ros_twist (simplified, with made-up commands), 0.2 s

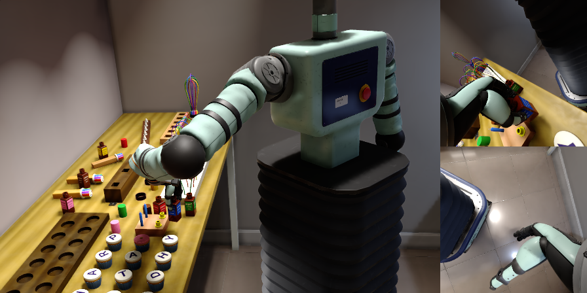R 55 -335 555, -67 24 -70, 64 -27 -72, 81, tips 13 -10 103, 18 89 104, 3 90 105. L 227 374 925, 0 0 -100, -50 86 0, 24, tips 13 -19 104, 17 -56 105, 3 -57 105. Base. Camera -835 1012 1588, 73 -57 -37, -63 -78 -6

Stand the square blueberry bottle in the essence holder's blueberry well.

right_twist: {linear: {x: 0.000, y: 0.000, z: 0.000}, angular: {x: 0.00, y: 0.00, z: 0.00}}
right_gripper: {position: 0.081}
right_thumb: {thumb_x: 0.000, thumb_y: 0.000, thumb_z: 0.000}
right_index: {index_x: 0.000, index_y: 0.000, index_z: 0.000}
right_middle: {middle_x: 0.000, middle_y: 0.000, middle_z: 0.000}
left_twist: {linear: {x: 0.052, y: 0.037, z: 0.204}, angular: {x: 0.00, y: 0.00, z: 0.00}}
left_gripper: {position: 0.010}
left_thumb: {thumb_x: 0.000, thumb_y: 0.000, thumb_z: 0.000}
left_index: {index_x: 0.000, index_y: 0.000, index_z: 0.000}
left_middle: {middle_x: 0.000, middle_y: 0.000, middle_z: 0.000}
cmd_vel: {linear: {x: 0.000, y: 0.000}, angular: {z: 0.00}}
